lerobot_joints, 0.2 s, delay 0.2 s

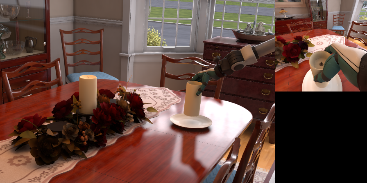R joints -90 -57 -109 118 -113 18 106, 805 -377 933, 36 45 -82, 78 -63 0, 67, tips 14 7 124, 21 88 125, 4 90 125, -13 86 121. Camera 223 1232 1406, 46 -84 -28, -87 -49 5
{"j1.pos": -90.1, "j2.pos": -57.0, "j3.pos": -108.8, "j4.pos": 118.0, "j5.pos": -112.9, "j6.pos": 18.3, "j7.pos": 106.4, "grip.pos": 69, "thumb_x.pos": 14.0, "thumb_y.pos": 7.4, "thumb_z.pos": 124.5, "index_x.pos": 20.9, "index_y.pos": 88.1, "index_z.pos": 125.4, "middle_x.pos": 3.6, "middle_y.pos": 90.0, "middle_z.pos": 125.3, "ring_x.pos": -12.6, "ring_y.pos": 85.5, "ring_z.pos": 121.3}

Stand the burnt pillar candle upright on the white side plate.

{"j1.pos": -89.9, "j2.pos": -62.5, "j3.pos": -108.4, "j4.pos": 119.0, "j5.pos": -120.2, "j6.pos": 21.9, "j7.pos": 109.4, "grip.pos": 54, "thumb_x.pos": 16.1, "thumb_y.pos": 44.6, "thumb_z.pos": 117.4, "index_x.pos": 20.3, "index_y.pos": 67.2, "index_z.pos": 124.1, "middle_x.pos": 4.7, "middle_y.pos": 77.4, "middle_z.pos": 123.4, "ring_x.pos": -12.4, "ring_y.pos": 81.3, "ring_z.pos": 121.7}
